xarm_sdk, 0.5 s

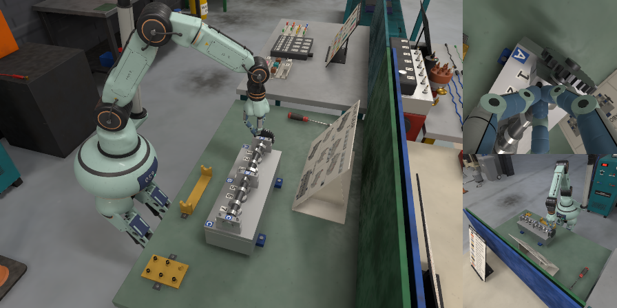R 465 172 205, 0 0 -100, 100 8 0, 0, tips 0 -6 146, 6 4 147, -6 4 147. Base. Camera 714 -770 945, -26 70 -66, 94 33 -2
arm.set_servo_cartesian([465.4, 172.3, 205.2, 179.9, 0.1, 94.8])
arm.set_gripper_position(0)
arm.move_thumb(0.0, -6.3, 146.4)
arm.move_index(5.8, 4.4, 147.5)
arm.move_middle(-6.5, 4.3, 147.1)
base.move(0.0, 0.0, 0.0)

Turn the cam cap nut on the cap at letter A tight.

arm.set_servo_cartesian([465.1, 172.4, 204.8, 180.3, -0.1, 161.9])
arm.move_thumb(0.0, -3.2, 144.3)
arm.move_index(0.2, 2.0, 144.3)
arm.move_middle(-1.5, 2.0, 144.0)
